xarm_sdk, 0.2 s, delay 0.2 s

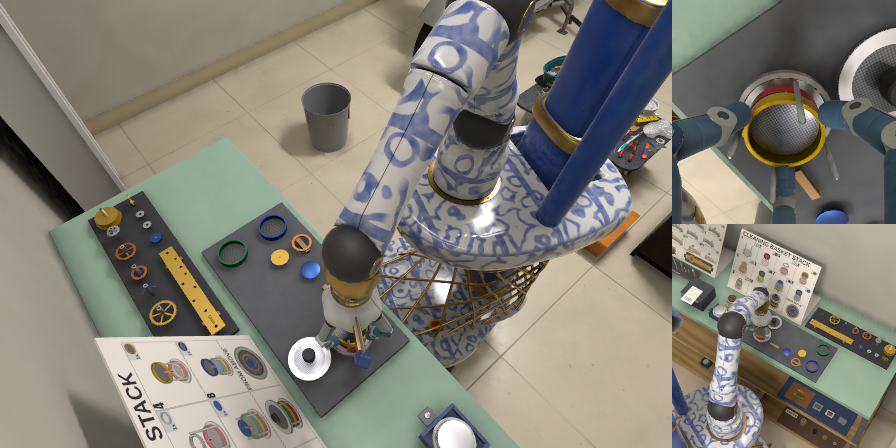R 408 275 47, 0 0 -100, 80 -60 0, 54, tips 0 -34 146, 30 18 146, -31 18 146. Camera 484 521 737, -13 -55 -83, -96 27 -3
arm.set_servo_cartesian([408.3, 275.3, 47.0, 179.8, 0.0, 53.0])
arm.set_gripper_position(320)
arm.move_thumb(0.0, -34.0, 146.3)
arm.move_index(30.2, 17.6, 146.1)
arm.move_middle(-30.6, 17.7, 146.5)

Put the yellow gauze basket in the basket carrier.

arm.set_servo_cartesian([408.3, 275.3, 47.1, 179.7, -0.1, 53.0])
arm.set_gripper_position(382)
arm.move_thumb(0.0, -40.1, 146.5)
arm.move_index(34.9, 20.5, 146.4)
arm.move_middle(-35.3, 20.8, 146.6)
